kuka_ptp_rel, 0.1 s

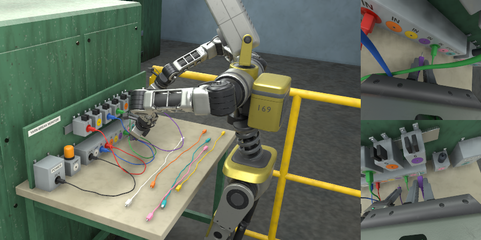R joints 103 47 -121 105 -124 51 -106, 552 -223 179, 58 1 -81, 1 -100 0, 13. L joints 78 0 -119 69 -143 38 -63, 552 -90 44, 59 -31 -74, 1 -92 39, 13. Torso joints 469. Base. Camera -263 1305 809, 35 -85 -38, -91 -40 6

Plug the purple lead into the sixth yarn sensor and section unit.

R: GRIP(0.0)
L: GRIP(0.0)
